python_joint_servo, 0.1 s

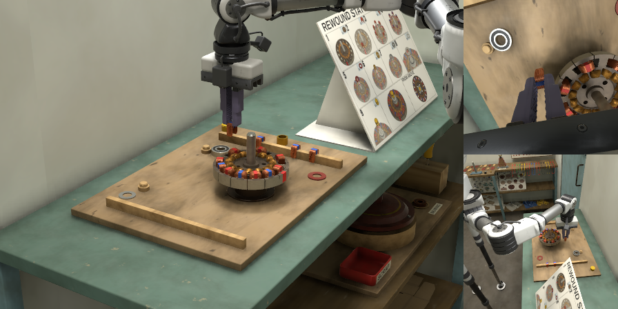R joints 61 102 -90 106 -79 87 -45, 722 -62 125, 0 -1 -100, -100 0 0, 11. Torso joints 608. Base. Camera -21 1125 656, 49 -78 -40, -85 -53 0
arm.servo_j([1.063, 1.779, -1.573, 1.854, -1.378, 1.513, -0.782])
arm.gripper.move(0.011)
torso.move(0.608)
base.move(0.000, 0.000, 0.000)

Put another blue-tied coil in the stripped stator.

arm.servo_j([1.019, 1.789, -1.567, 1.924, -1.366, 1.500, -0.668])
arm.gripper.move(0.000)
